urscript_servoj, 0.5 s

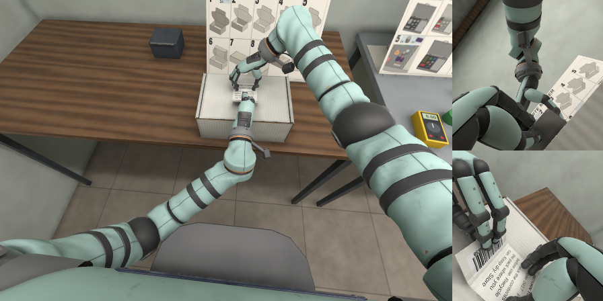R joints 73 11 -22 42 99 -100 -33, 599 -3 123, -2 1 -100, -2 100 1, 40, tips 13 13 104, 18 66 106, 4 66 105. L joints 21 0 -42 96 -65 -58 90, 530 -8 134, 88 5 -47, -47 5 -88, 0, tips 12 -33 104, 17 -42 105, 4 -42 105. Torso joints 242. Base. Head 6 54. Camera 130 7 568, 47 6 -88, 10 -100 -1
servoj([1.2741, 0.1887, -0.3916, 0.7363, 1.7363, -1.7501, -0.5698]) # right
rq_move(128) # right
set_thumb([0.013, 0.013, 0.104]) # right
set_index([0.018, 0.066, 0.106]) # right
set_middle([0.004, 0.066, 0.105]) # right
servoj([0.3638, 0.0020, -0.7311, 1.6751, -1.1316, -1.0089, 1.5654]) # left
rq_move(255) # left
set_thumb([0.012, -0.033, 0.104]) # left
set_index([0.017, -0.042, 0.105]) # left
set_middle([0.004, -0.042, 0.105]) # left
set_torso([0.242])
set_base([0.000, 0.000, 0.0000])
set_head([0.0982, 0.9487])

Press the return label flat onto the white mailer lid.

servoj([1.2731, 0.1886, -0.3925, 0.7377, 1.7348, -1.7498, -0.5693]) # right
set_thumb([0.013, 0.012, 0.104]) # right
set_index([0.018, 0.066, 0.105]) # right
set_middle([0.004, 0.066, 0.106]) # right
servoj([0.3563, 0.0013, -0.7333, 1.6958, -1.1233, -1.0112, 1.5461]) # left
rq_move(243) # left
set_thumb([0.012, -0.029, 0.103]) # left
set_index([0.017, -0.047, 0.105]) # left
set_middle([0.003, -0.047, 0.105]) # left
